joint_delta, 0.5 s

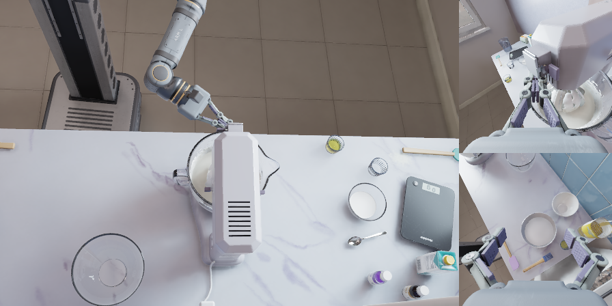R joints 41 22 73 56 -100 125, 634 -236 1143, 24 58 -78, 88 -48 -9, 106. L joints -23 50 112 -29 -80 -98, 430 573 1084, 41 87 -28, 85 -48 -23, 0. Torso joints 881. Camera 910 464 2082, -38 10 -92, -4 99 12

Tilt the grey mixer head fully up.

R504499488497503494500 L676463493508424231500 T501
